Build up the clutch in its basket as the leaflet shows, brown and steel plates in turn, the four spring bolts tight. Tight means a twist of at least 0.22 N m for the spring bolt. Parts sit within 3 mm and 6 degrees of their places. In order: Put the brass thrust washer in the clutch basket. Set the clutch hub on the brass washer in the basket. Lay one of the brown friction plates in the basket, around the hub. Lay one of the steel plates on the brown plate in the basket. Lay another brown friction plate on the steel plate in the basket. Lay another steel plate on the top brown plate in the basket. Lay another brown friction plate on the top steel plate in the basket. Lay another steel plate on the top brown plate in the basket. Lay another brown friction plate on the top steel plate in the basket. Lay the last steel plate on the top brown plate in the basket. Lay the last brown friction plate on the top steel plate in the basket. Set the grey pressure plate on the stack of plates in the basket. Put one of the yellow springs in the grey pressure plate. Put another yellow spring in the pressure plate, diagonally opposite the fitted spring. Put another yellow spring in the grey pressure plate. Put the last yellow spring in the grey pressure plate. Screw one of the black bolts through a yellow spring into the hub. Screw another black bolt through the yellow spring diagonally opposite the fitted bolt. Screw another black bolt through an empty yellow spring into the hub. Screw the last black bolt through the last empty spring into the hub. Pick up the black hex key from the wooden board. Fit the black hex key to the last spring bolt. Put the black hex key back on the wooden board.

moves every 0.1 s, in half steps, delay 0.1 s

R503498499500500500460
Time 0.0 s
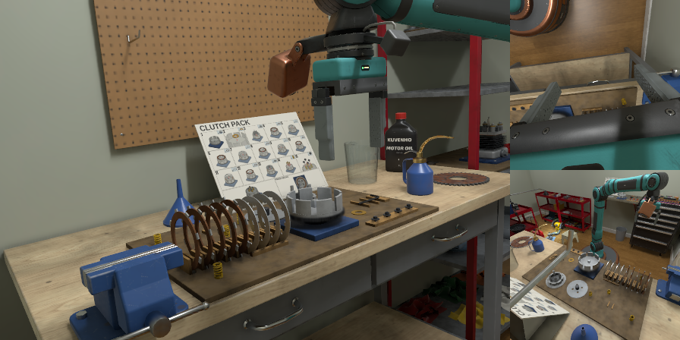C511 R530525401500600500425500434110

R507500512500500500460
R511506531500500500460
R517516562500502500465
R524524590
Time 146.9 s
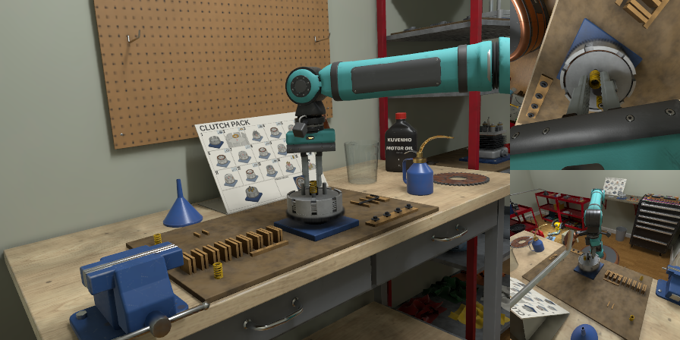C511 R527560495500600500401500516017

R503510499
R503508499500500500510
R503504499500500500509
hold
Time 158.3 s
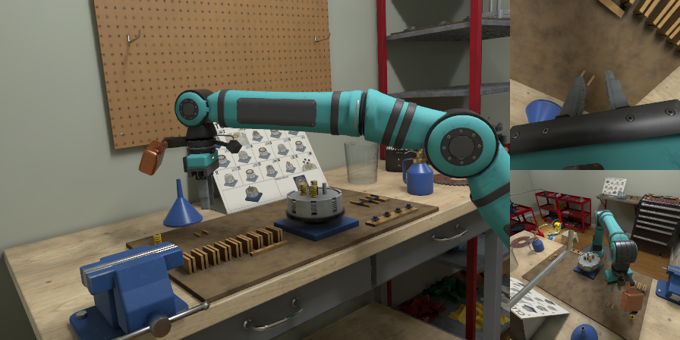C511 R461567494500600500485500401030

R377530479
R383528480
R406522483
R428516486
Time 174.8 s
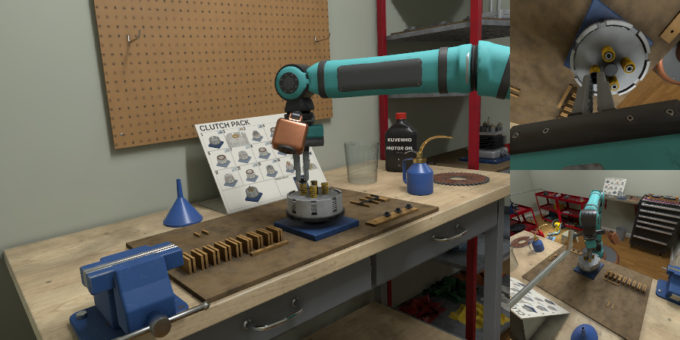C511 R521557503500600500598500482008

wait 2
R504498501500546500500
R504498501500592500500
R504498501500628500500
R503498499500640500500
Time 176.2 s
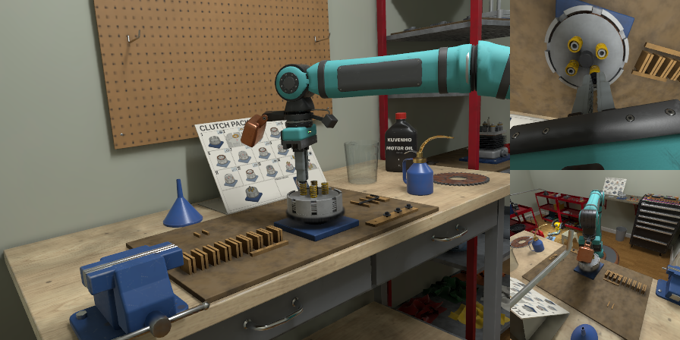C511 R521557503500600500446500416008

R503498499501646498500
R503498499501646498500
R504498501501646498500
R504498501501644498500
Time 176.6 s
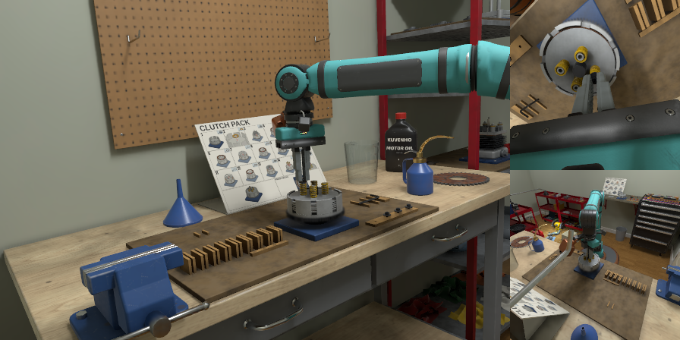C511 R521557503500600500401500484008

R504498501501644498500
R504498501501646498500
R504498501499646497500
R504498501498646499500
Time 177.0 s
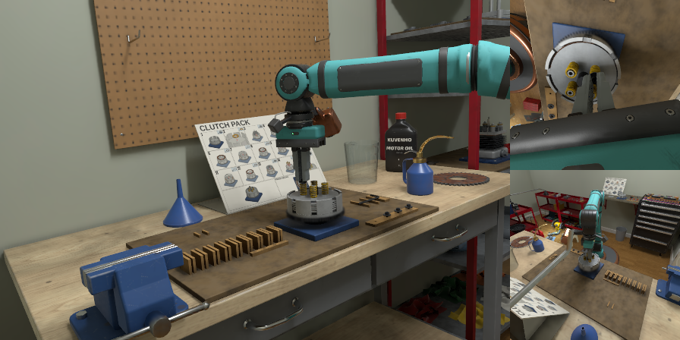C511 R521557503500600500429500570008

R504498501498646499500
R503498499500646500500
R503498499498640499500
R503498499498602499500
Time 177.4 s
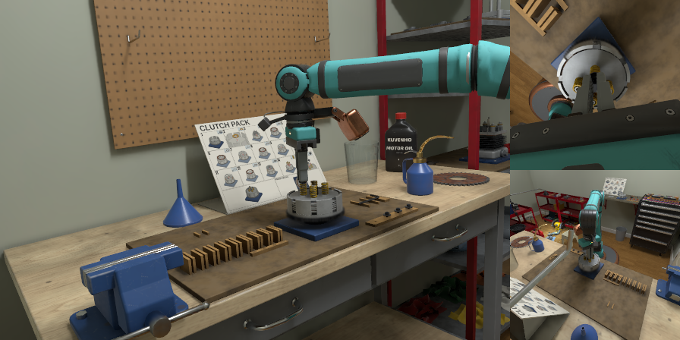C511 R521557503500600500494500600008

R504498501498558499500
hold
hold
hold
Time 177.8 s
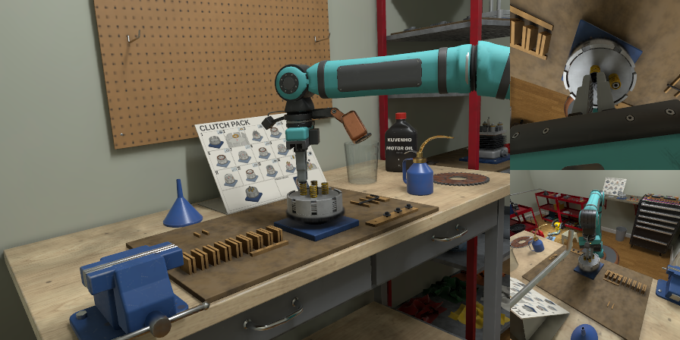C511 R521557503500600499529501596008

hold
R503498499500500500510
R503498499500500500507
R503498499
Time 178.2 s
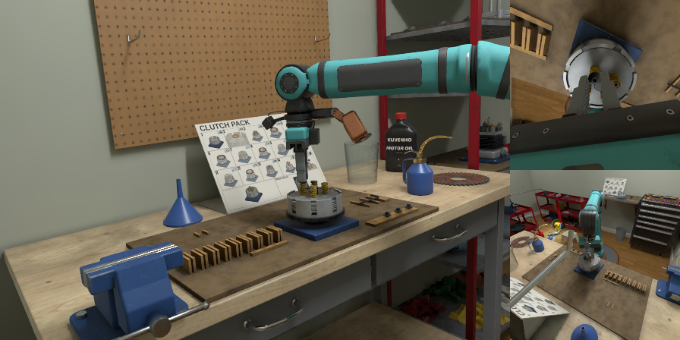C511 R522557503500600499530501596018

hold
R503496499500478500500
R503496499500434500500
R503496499500394500500
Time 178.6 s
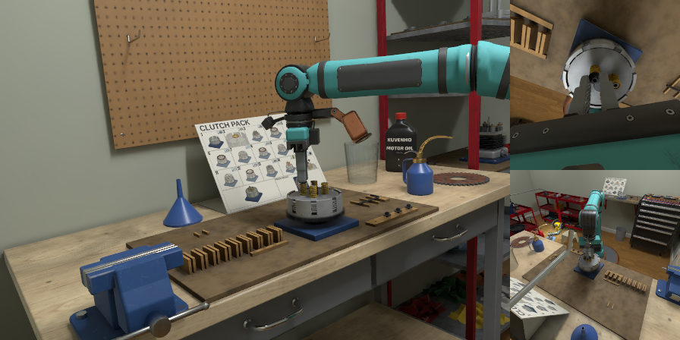C511 R522557503500600499524501597015

R503498499500368500500
R503498499500360500500
R503498499502356501500
R503498499502356501500
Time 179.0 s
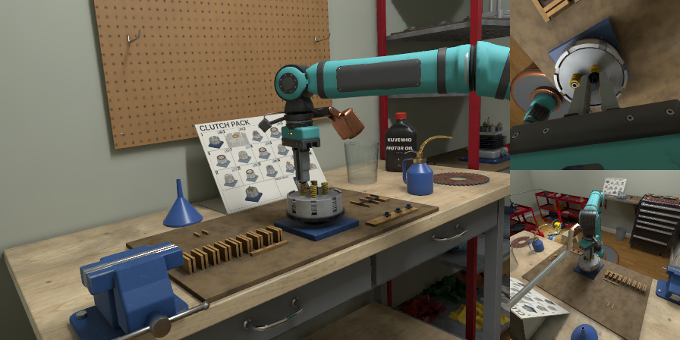C511 R521557503501600499444501583015

R503496499501356503500
R503496499500356500500
R504496501500356500500
R503498499500354500500
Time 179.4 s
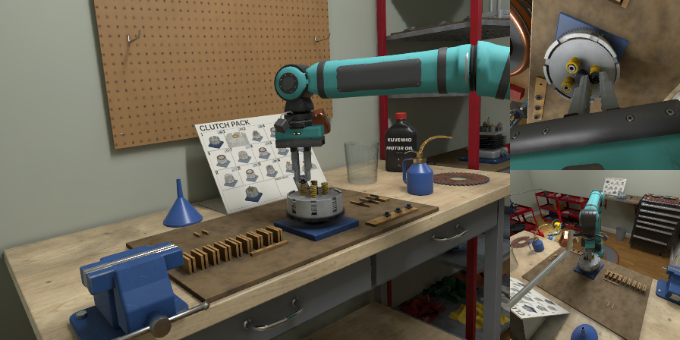C511 R522557503501600500401501515015

R503498499499354502500
R503498499499356502500
R503498499499356502500
R503496499499356502500
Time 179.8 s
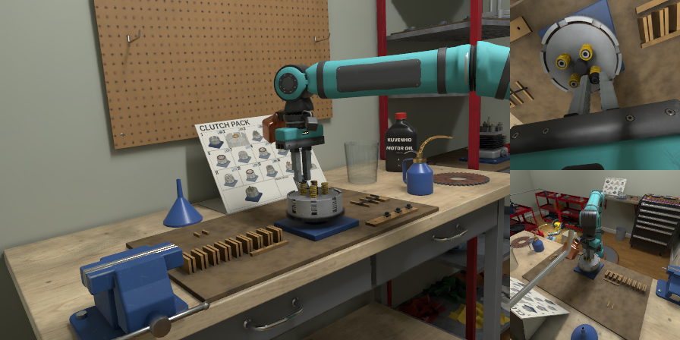C511 R522557503501600500423501437015

R503496499499356502500
R503496502499356502500
R503498502499356502500
R503498499499356502500
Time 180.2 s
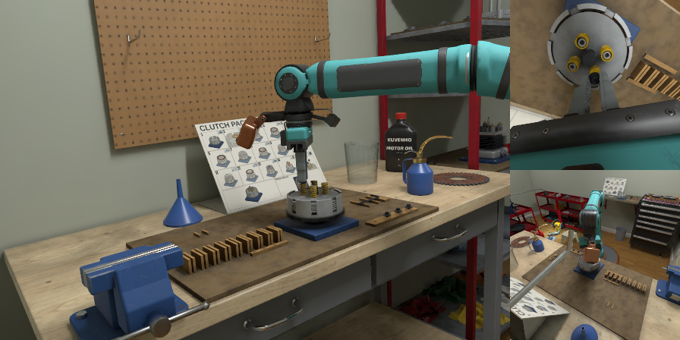C511 R522557503500600500495500400015

R503498499499356502500
R503496499500354500500
R503496499500354500500
R503498499500356500500
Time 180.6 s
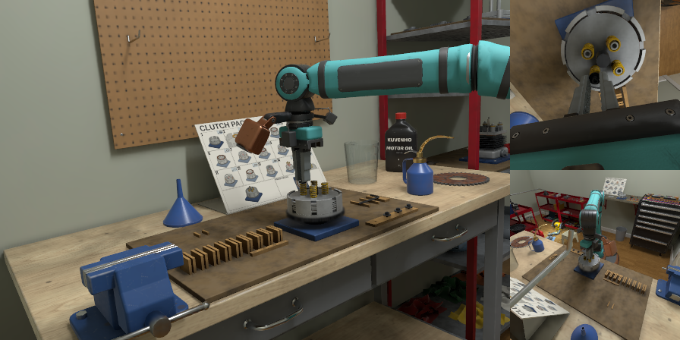C511 R522557503500600501563500422015

R503498499500356500500
R503498499500356500500
R503496499498370499500
R503496499498410499500
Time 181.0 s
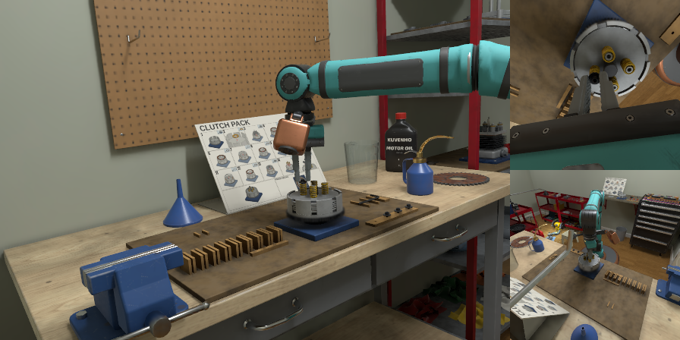C511 R522557503499600500600501502015

hold
hold
hold
hold
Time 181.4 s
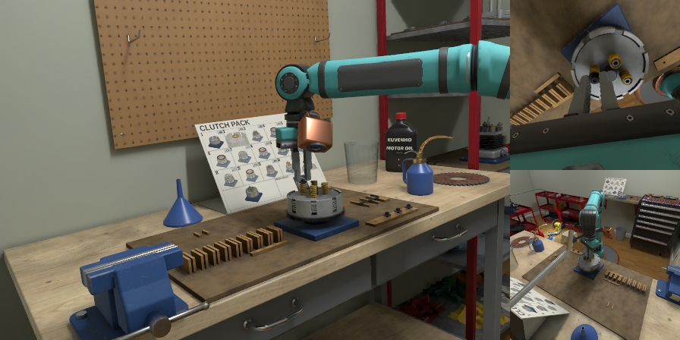C511 R522557503500600500597500523015

R503498499500500500485
hold
hold
hold
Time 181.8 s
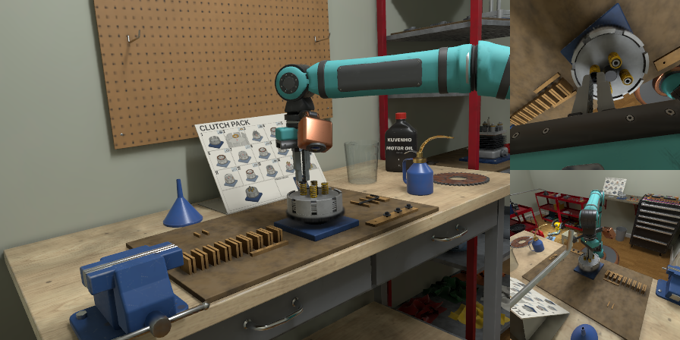C511 R521557503500600500597500523008

R503498499500502500500
R503498499500534500500
R503498499500578500500
R504498501500616500500
R504498501502636501500
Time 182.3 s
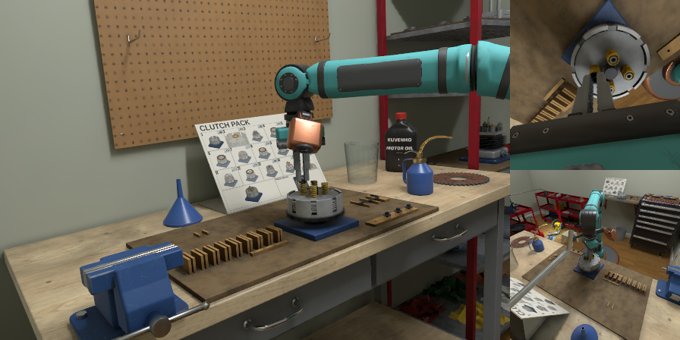C511 R521557503500600500599500488008

R504498501502642501500
R504498501502644501500
R504498501502644501500
R504498501502646501500
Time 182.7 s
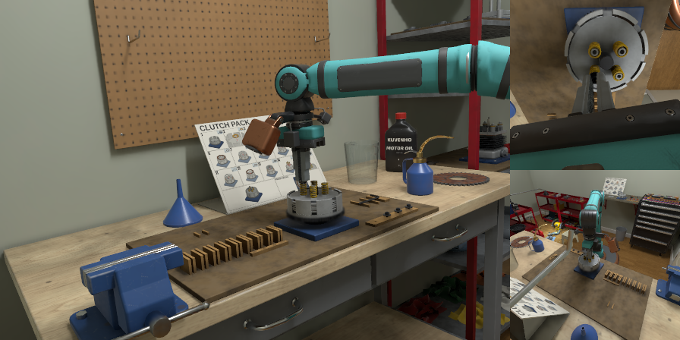C511 R521557503500600500567500426008

R504498501500646500500
R504498501500646500500
R504498501500644500500
R504498501503644499500
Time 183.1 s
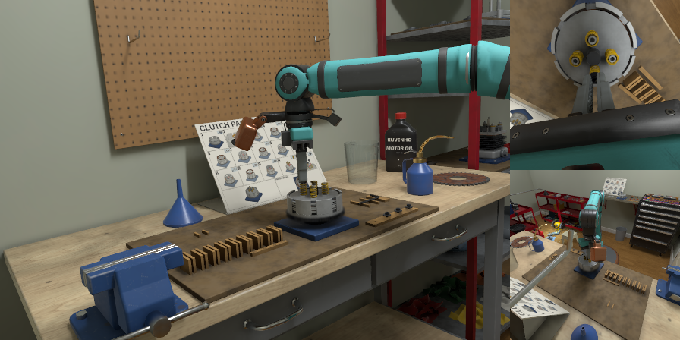C511 R521557503500600500480500402008

R504498501501644498500
R504498501501646498500
R504498501501646498500
R504498501501646498500
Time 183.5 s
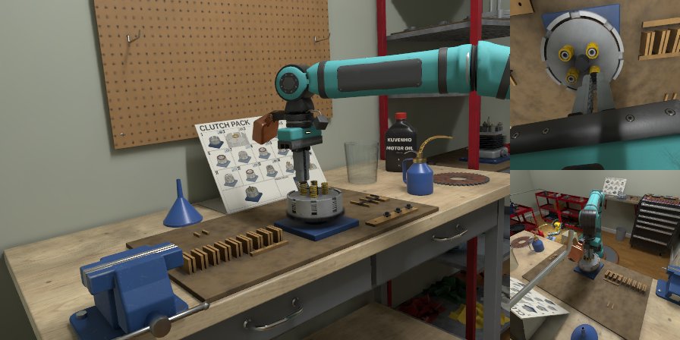C511 R521557503500600500414500449008

R504498501501644498500
R504498501501644498500
R503498499501646498500
R503498499501646498500
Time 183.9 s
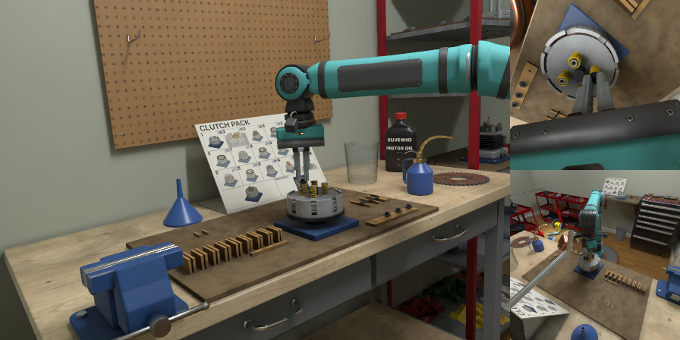C511 R521557503500600500404500529008

R503498499499646497500
R503498499498644499500
R503498499498644499500
R504498501500644500500
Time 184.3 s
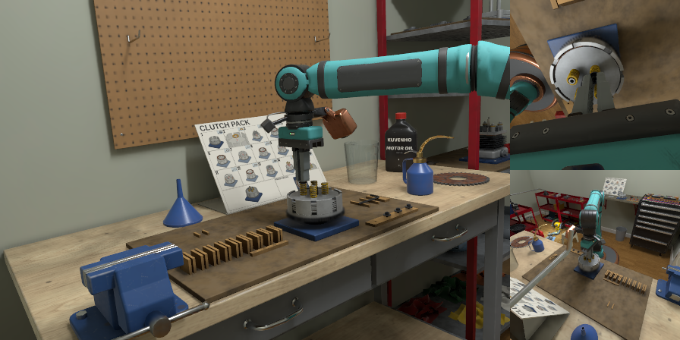C511 R521557503500600500458500591008

R504498501500646500500
R503498499500620500500
R503498499498576499500
hold
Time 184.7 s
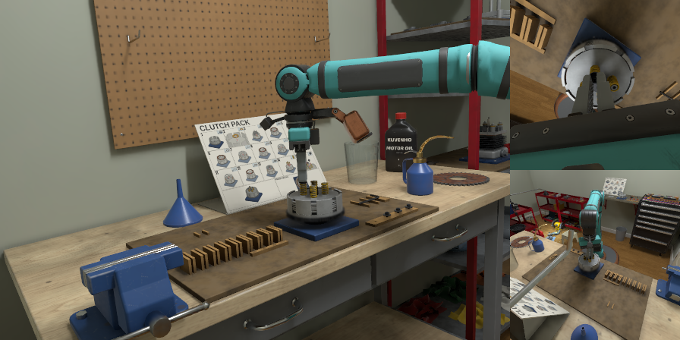C511 R521557503500600500522500598008

hold
hold
hold
R504498501500500500510
R504498501500500500507
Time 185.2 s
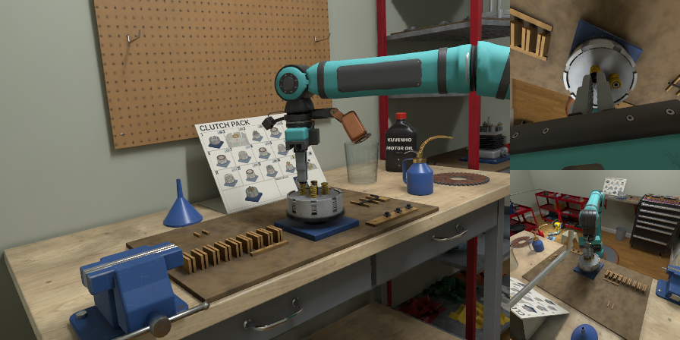C511 R521557503500600500531500595008

hold
R503498499
R503498499500494500500
R503498499500454500500
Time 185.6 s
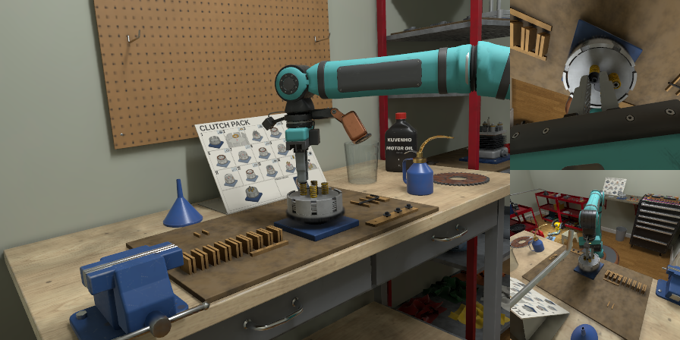C511 R522557503500600500531500595015

R503498499499410502500
R503496499499376502500
R503496499500362500500
R503496499502356501500
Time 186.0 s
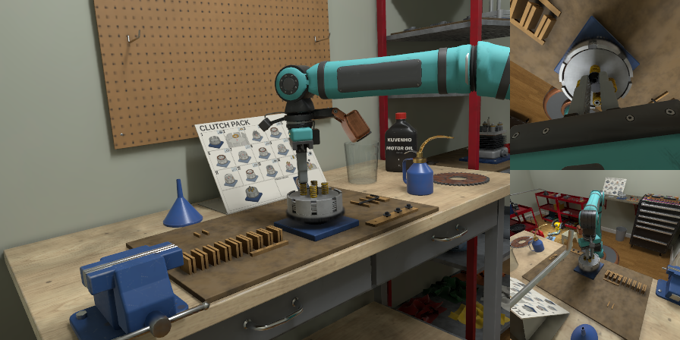C511 R522557503500600499491501600015

R503498499502356501500
R503498499500356500500
R503498499500356500500
R502498501500356500500
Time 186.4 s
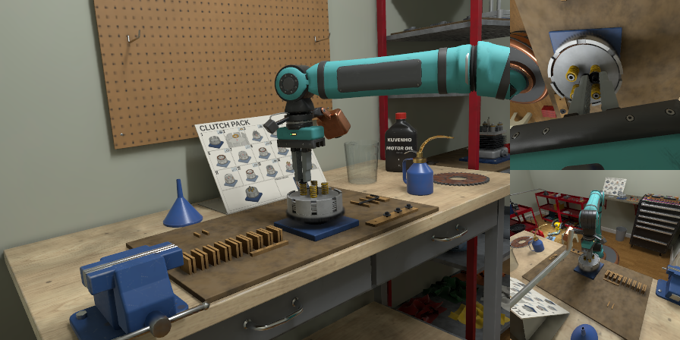C511 R522557503501600500421501561015

R503496499499356502500
R503496499499356502500
R503496499501354503500
R503498499501354503500
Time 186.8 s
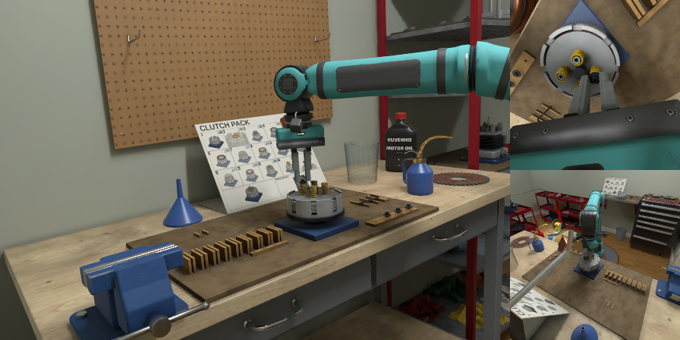C511 R522557503501600500401501483015

R503498499499356502500
R503498499500356500500
R502498501500356500500
R503496499499356502500
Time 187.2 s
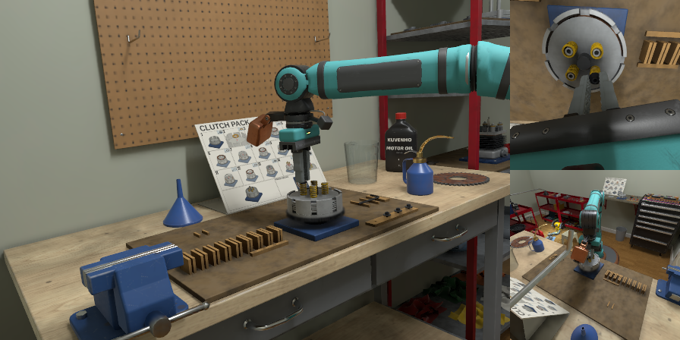C511 R521557503501600501455501411015

R503496499499356502500
R504496501499356502500
R503498499500356500500
R503498499500356500500
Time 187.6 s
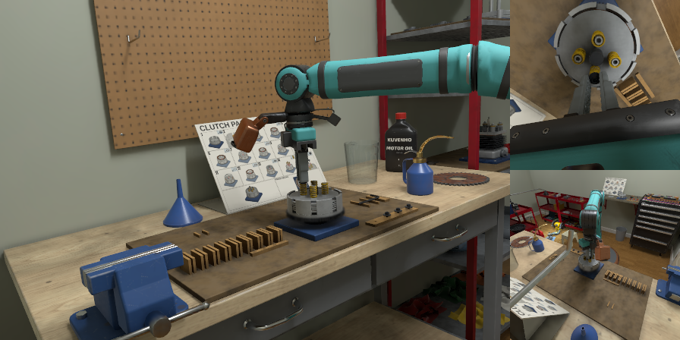C511 R521557503500600501526501403015

R503498499498354499500
R503496499498354499500
R502496501498356499500
R502496501500358500500
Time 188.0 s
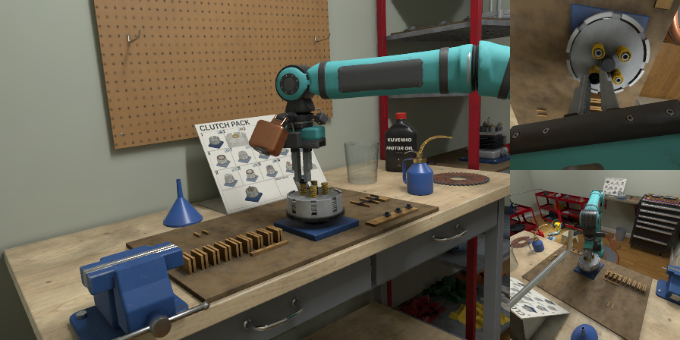C511 R522557503500600500589500454015

R503498499500394500500
R503498499500438500500
hold
hold
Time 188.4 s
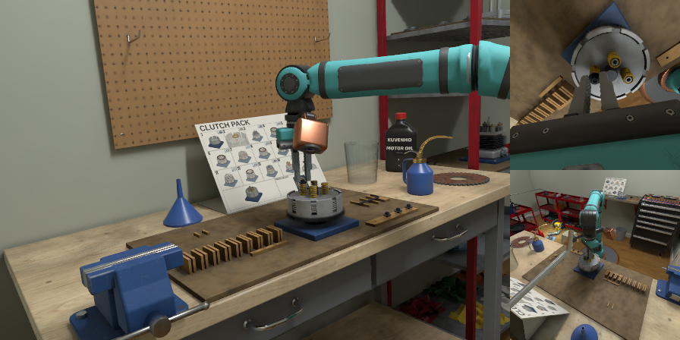C511 R521557503499600500598500519015

hold
hold
R503498499500500500485
hold
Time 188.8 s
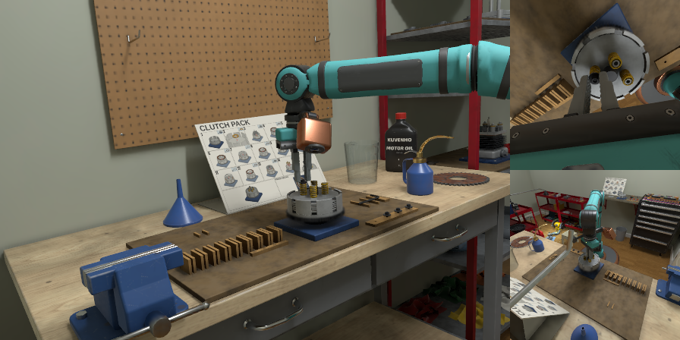C511 R521557503500600500598500521009

hold
hold
R503498499500518500500
R503498499500560500500
R503498499500602500500
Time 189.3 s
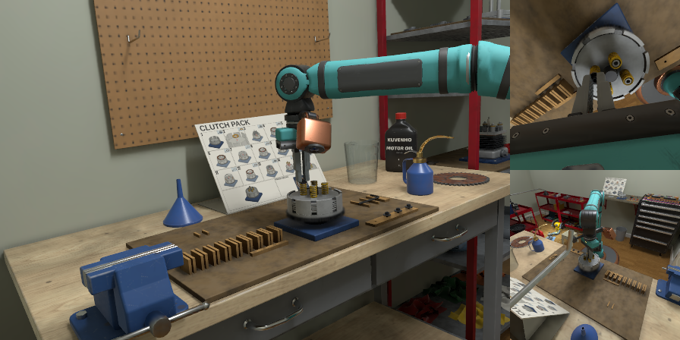C511 R521557503500600500598500519008

R503498499500630500500
R503498499499640502500
R503498499501642503500
R503498499502644501500
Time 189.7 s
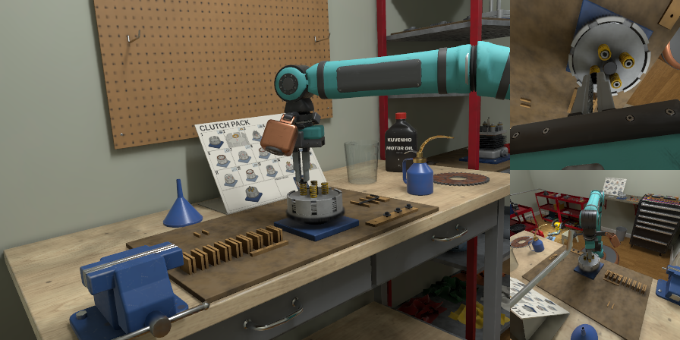C511 R521557503500600500585500447008

R503498499502644501500
R503498499502644501500
R504498501502644501500
R504498501502644501500
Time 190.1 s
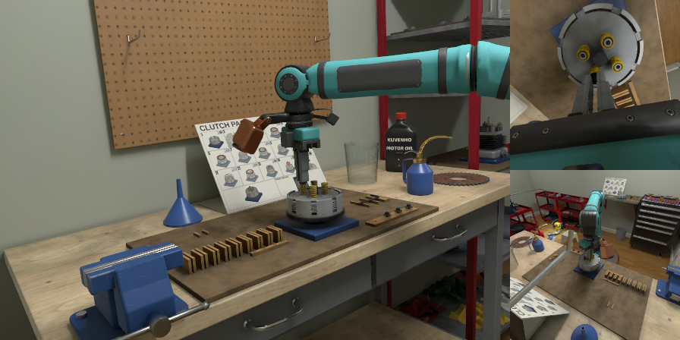C511 R521557503500600500518500402008

R503498499500646500500
R503498499500646500500
R503498499501644498500
R503496499501644498500
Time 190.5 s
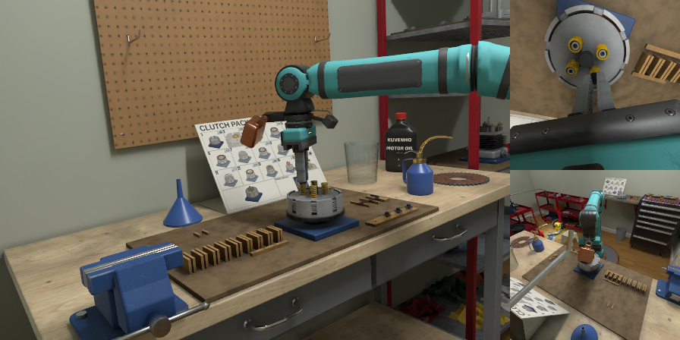C511 R521557503500600500448500415008

R504496501501644498500
R504496501501644498500
R504496501501644498500
R504496501501644498500
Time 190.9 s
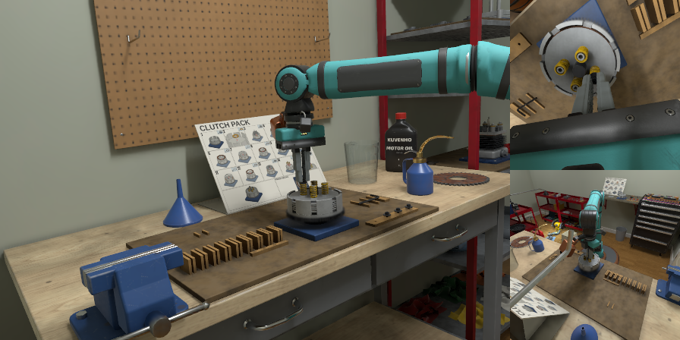C511 R521557503500600500402500481008

R504496501501646498500
R504496501501646498500
R504496501501646498500
R503496499500644500500
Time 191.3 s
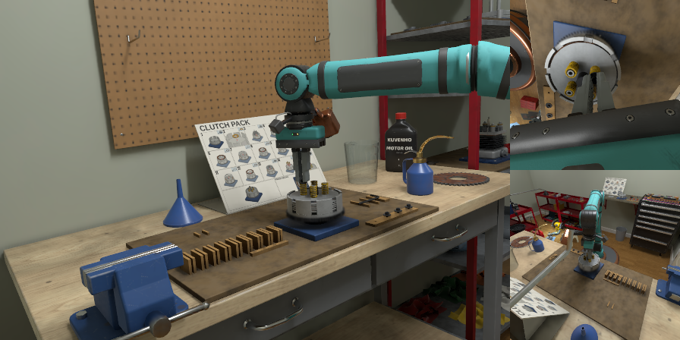C511 R521557503500600500420500560008

R503496499500644500500
R503496499498644499500
R504496501498634499500
R504496501498594499500
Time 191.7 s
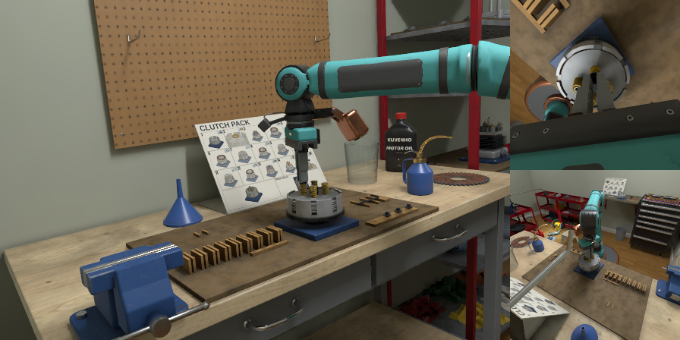C511 R521557503500600500500500600008

R504496501500550500500
hold
hold
hold
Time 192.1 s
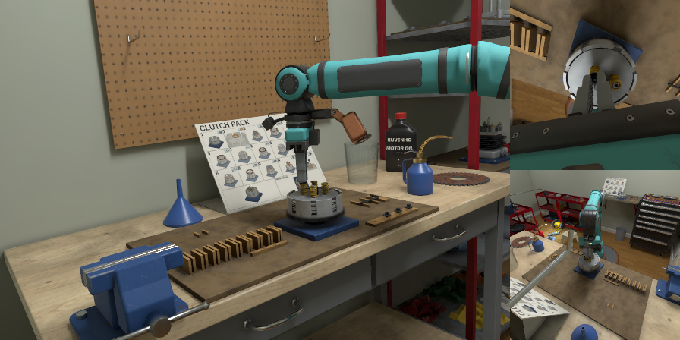C511 R521557503500600500531500595008

R503496499500500500510
R503496499500500500507
hold
hold
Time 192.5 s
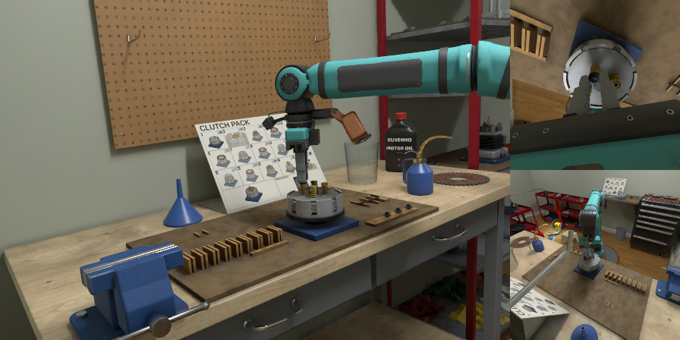C511 R522557503500600500531500595015

hold
R503498499500470500500
R503498499500426500500
R503498499500386500500
R503498499500366500500
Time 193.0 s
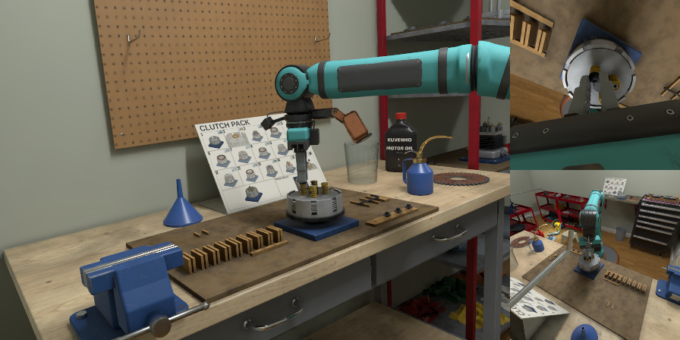C511 R522557503500600500517500599015

R503498499500358500500
R503498499500356500500
R503498499500356500500
R504496501500356500500
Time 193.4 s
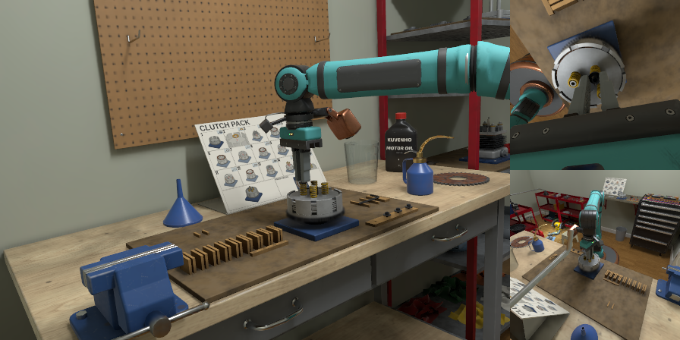C511 R522557503501600499442501581015

R504496501499356502500
R503496499499356502500
R503498499501356503500
R503498499501356503500
